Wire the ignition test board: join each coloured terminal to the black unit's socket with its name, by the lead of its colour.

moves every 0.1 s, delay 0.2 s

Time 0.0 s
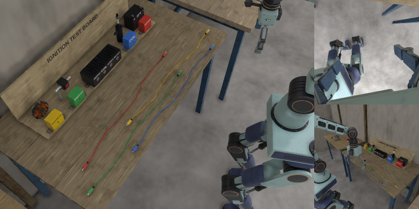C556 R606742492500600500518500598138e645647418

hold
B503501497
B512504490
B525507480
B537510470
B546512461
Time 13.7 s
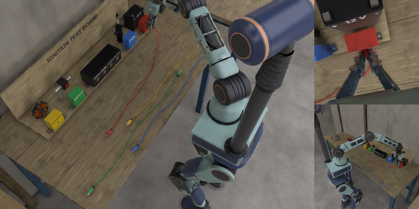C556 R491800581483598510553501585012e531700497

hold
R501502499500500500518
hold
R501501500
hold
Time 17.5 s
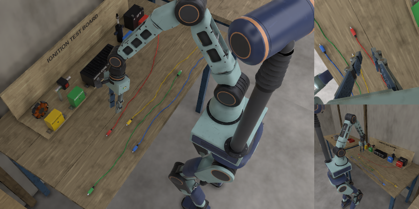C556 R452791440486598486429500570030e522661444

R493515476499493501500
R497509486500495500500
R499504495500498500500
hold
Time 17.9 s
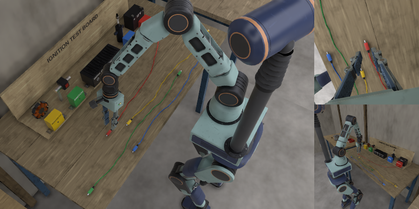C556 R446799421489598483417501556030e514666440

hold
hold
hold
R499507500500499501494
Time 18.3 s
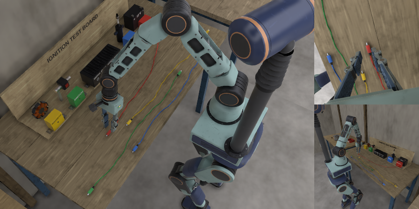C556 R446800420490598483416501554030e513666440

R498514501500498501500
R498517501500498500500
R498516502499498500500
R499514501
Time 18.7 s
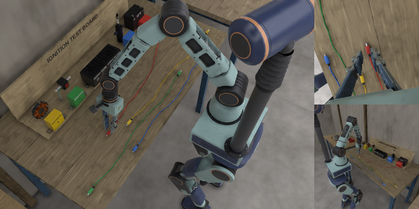C556 R446803420489598483415500553024e511668440

R499512501500499501500
R499509501
R499506501
hold
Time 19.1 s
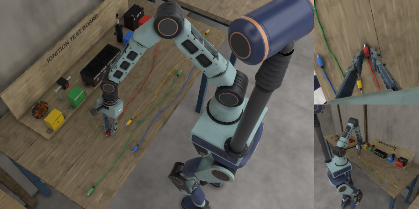C556 R445809421489598482414500551024e507672443

hold
R499502500500500500490
R499502500500500500490
R500502500500500500490
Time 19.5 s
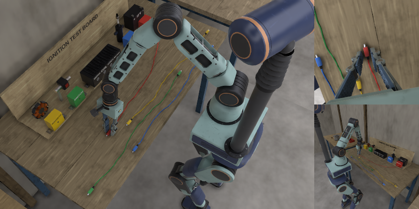C556 R445810421489598482414500551024e506673443

R501501500500500500486
hold
hold
hold
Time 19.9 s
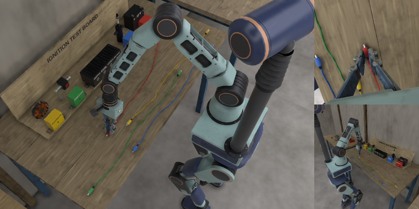C556 R445810421489598482414500551012e506673443

hold
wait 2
R497489502500502500500
R493476505500504500500
R488465508500509500500
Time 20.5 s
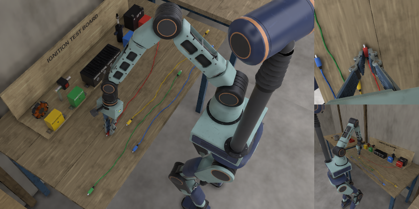C556 R445810421489598482414500551012e506673443

R485464513500515500500
R481470522500518500500
R479479530500519500500
R482489538500519500500
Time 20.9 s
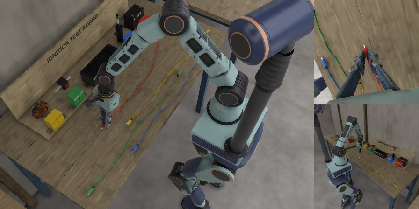C556 R440797425486598484422499562012e512667441

R490498543500519500500
R501501544500518500500
R509501544500518500500
R515501544500519500500
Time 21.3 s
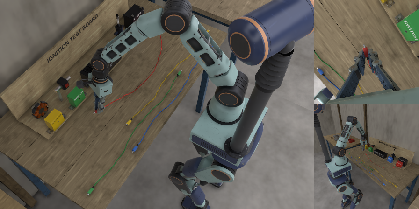C556 R434792441483598488443500582012e513667443

R518502542501519500500
R520502542501519500500
R522502541500519500500
R522502539500518500500
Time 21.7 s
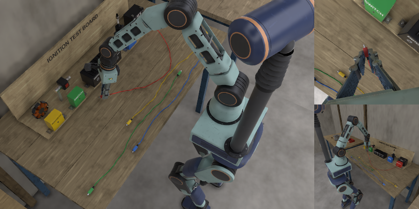C556 R439792460480598493469500595012e517665447

R523502539500519499500
R523502540500519499500
R524502540501519500500
R523501540501518500500
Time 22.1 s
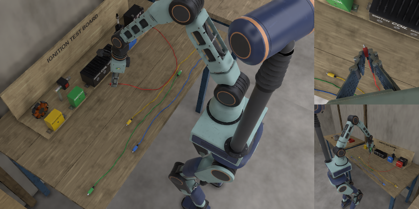C556 R449793477479598499497500600012e521664450

R522501540500518500500
R519504540500519499500
R514507541500519499500
R500511536501517500500
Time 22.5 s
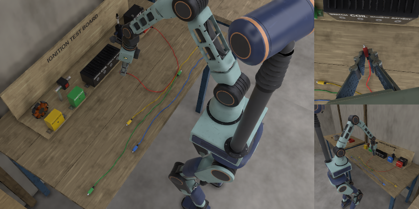C556 R460794495479598505525500597012e524663454

R488514530501515500500
R483513520501510500500e478518504
R484509512501505500500e483514501
R491504505e492507500
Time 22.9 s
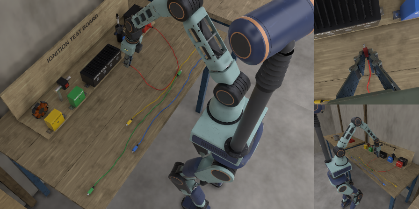C556 R461798510482598510549500587012e519669458

R498501501500501501500e498502500
Re501499500
hold
R499500500
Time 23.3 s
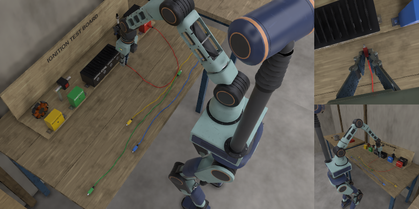C556 R457801514482598511554500584012e514673459

R499500501
R498500503
R498500505
R498500505501499501500
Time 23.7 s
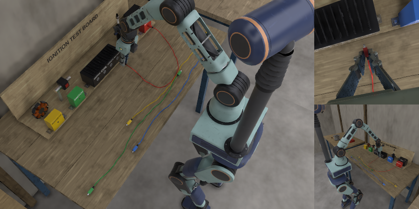C556 R456801514482598511554500584012e514673459

R499500505
R499499504
R498500504
R497500504500500501500
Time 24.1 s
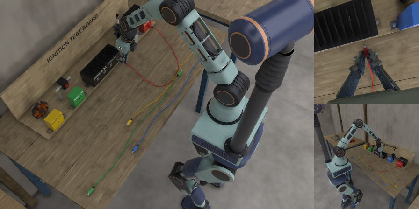C556 R456800516481597512553500585012e514673460

R497500504
R496499503
R495499503
R495500503
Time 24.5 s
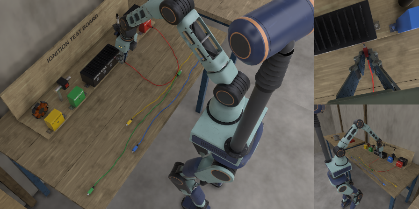C556 R455800518480597512553500585012e514674461

R494499503
R493499503
R491499504
R490499505
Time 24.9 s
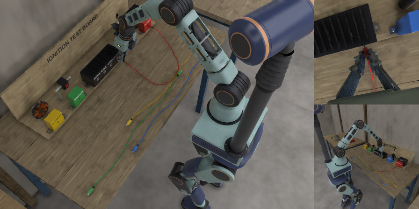C556 R454800519481597512553500585012e513675462

R489499506
R487499507
R487499507
R487498507
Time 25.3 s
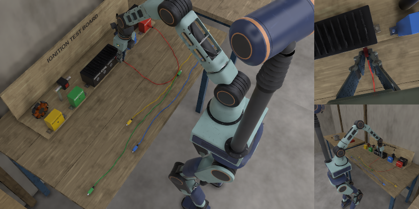C556 R453800519482598511553501585012e512677462

R485498508
R499501500501500501500
R499500500502500502500
hold
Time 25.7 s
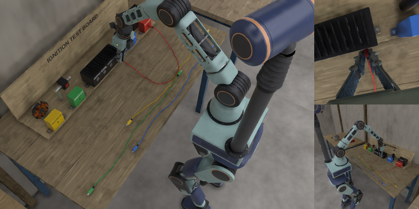C556 R452800520483598510553501585012e511678463

hold
hold
hold
R499499499501500502500
R500499499
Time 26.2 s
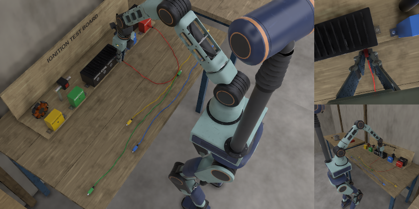C556 R452800520482598511553500585012e512677462

hold
hold
R500499499500499500518
hold
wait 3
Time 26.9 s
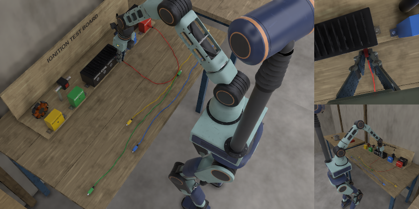C556 R452800520481597512553500585012e512676462

hold
R501500500
hold
R502493499
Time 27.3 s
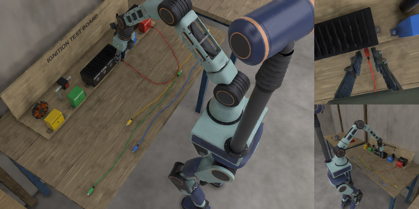C556 R452800519480597512553500585030e513676462

R503481498500501500500
R510472500500505500500
R519469505500511500500
R528475512500516500500
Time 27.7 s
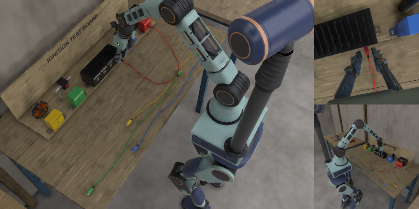C556 R453796519480597512553500585030e514673460

R537487519500519500500
R540498522499518499500
R542501524499518499500
R542501523500519499500
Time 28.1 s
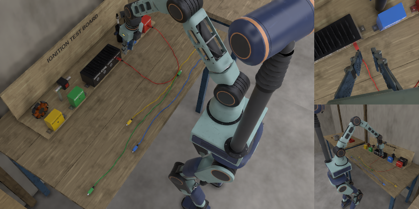C556 R464786523483597516570500571030e520667456

R542501522500519500500
R541501523500518500500
R541501524500518499500
R541501522500518499500
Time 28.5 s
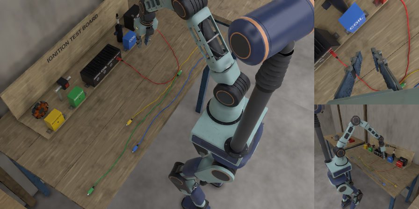C556 R483787533488597520587501549030e524665458

R541501522500518499500
R542501523500519500500
R542502524500518500500
R541501523500518499500
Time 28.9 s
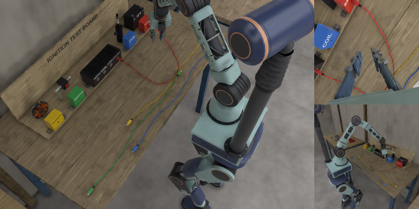C556 R501787543495597522597500523030e526665461

R542501523500519499500
R542501523500518500500
R542501523500518500500
R542501523500518500500
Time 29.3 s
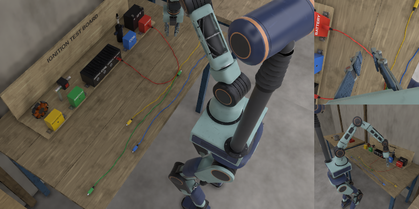C556 R517787552500598522600500498030e528668467

R540502522500518500500e500513518
R541503522500518500500
R541504523500518499500
R541507523500518499500
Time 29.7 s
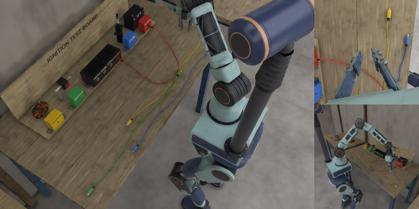C556 R538788563506598520595500468030e530672474

R540511522500518500500
R538515520500518500500
R532517517500516500500
R525516514501513500500
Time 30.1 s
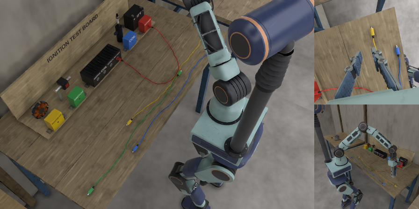C556 R556791573512598517582500443030e532681485

R518513510501509500500
R511508505501506500500
hold
R501500500
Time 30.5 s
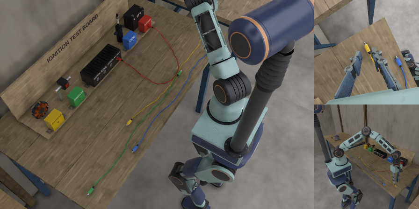C556 R568798579515598514569500427030e535689493

hold
hold
R499504500500497500494
R499508499500493500500
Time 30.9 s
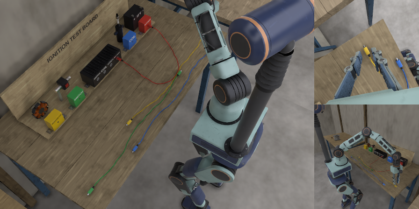C556 R569799579515598514567500426030e536690494

R499511499500491500500
R499511499500490500500
R499512499500490500500
R499512499500490500500
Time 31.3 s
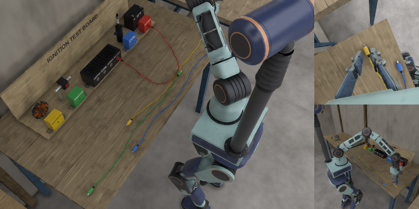C556 R569802579514598516574500433024e537690494

R500512499500493500500
R499512500500496500500
R499510500
R500507501
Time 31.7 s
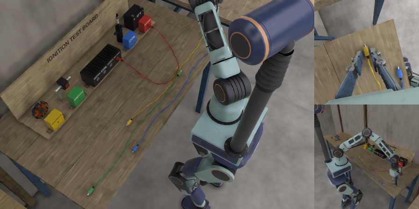C556 R568808578512598517582500443024e539690496

R500504500500500500500
hold
R500502500500500500476
hold
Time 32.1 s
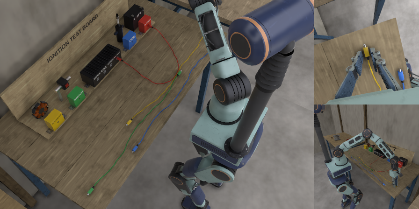C556 R568810579512598517583500444024e539692497

hold
hold
hold
hold
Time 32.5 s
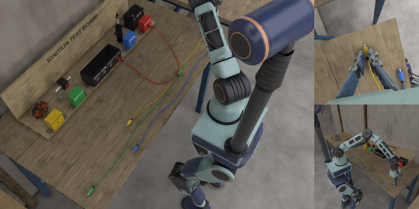C556 R568810578512598517583500444012e539692497

hold
hold
R496488502500499500500
R491475505500497500500
R485464508500492500500
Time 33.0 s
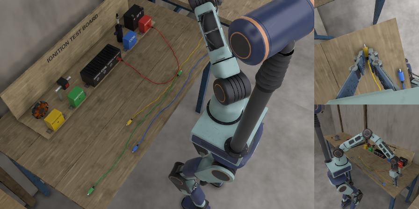C556 R568810578512598517583500444011e539692497

R477462509499488500500
R464469510500486500500
R453481510500485500500
R449492510500485500500
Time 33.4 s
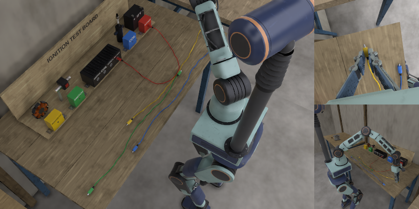C556 R562796582510598518588500453011e539686493

R447498508500485500500
R447501501500485500500
R446501492500485500500
R451501482500485501500e482495485
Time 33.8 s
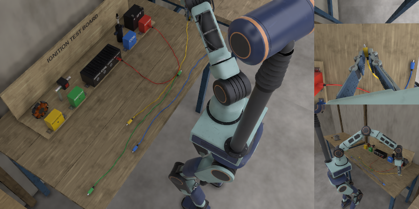C556 R543791585507598520596499471011e534688491

R453500473500485501500e483488480
R459500466500486500500
R463501462500485500500
R467502458500485500500
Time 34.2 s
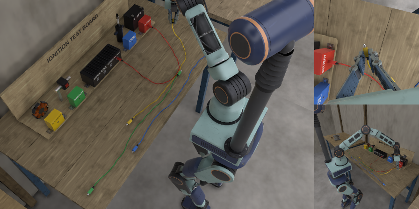C556 R518792579501598521600500497011e526686485

R469501456499485500500
R470501454499485500500
R471501455499486500500
R471501454499486500500
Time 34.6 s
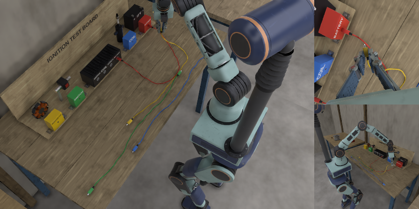C556 R504792563497598521599500517011e523677474

R471501454499485500500
R471502455500485500500
R471502455500485500500
R472501454499485500500
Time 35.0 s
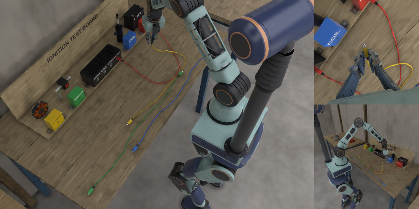C556 R489793541492598519591500541011e522670464

R471501453499485500500
R471501454499485500500
R471502454499485500500
R469503456499485500500
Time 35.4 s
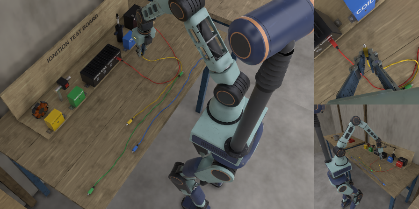C556 R476793521488598517579499561011e521665455

R467505461500486500500
R464510476500487501500
R465514493499488501500
R472513505499492500500
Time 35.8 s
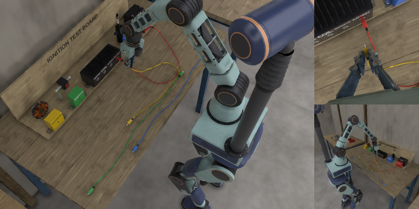C556 R462795502485598513564499577011e518665448

R482509508500496501500
R491505505
hold
hold
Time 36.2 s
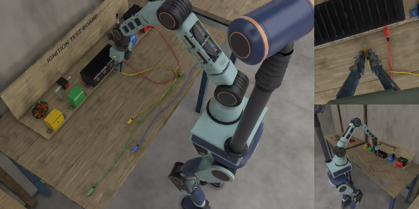C556 R450800501483598511553500585011e512671452

hold
hold
R500500501
R499499502
